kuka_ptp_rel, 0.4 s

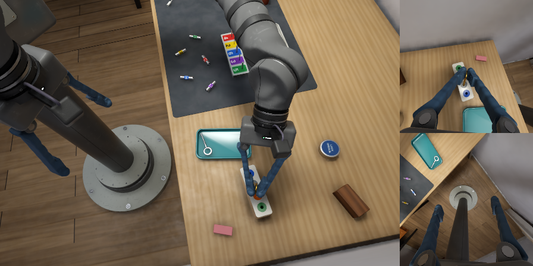R joints 104 19 -88 109 -112 112 -144, 416 0 271, 0 0 -100, 30 -95 0, 124. L joints 69 38 -75 73 -101 62 -52, 700 151 92, 31 -55 -77, -87 -50 0, 2. Camera 717 14 654, -32 27 -91, 77 64 -8

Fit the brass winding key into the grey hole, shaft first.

R: PTP_REL {A1 0.02, A2 -0.05, A3 0.02, A4 0.02, A5 -0.01, A6 0.02, A7 0.06}
L: PTP_REL {A1 -5.66, A2 2.84, A3 5.36, A4 2.19, A5 5.66, A6 -6.11, A7 -4.36}
L: GRIP(0.0)
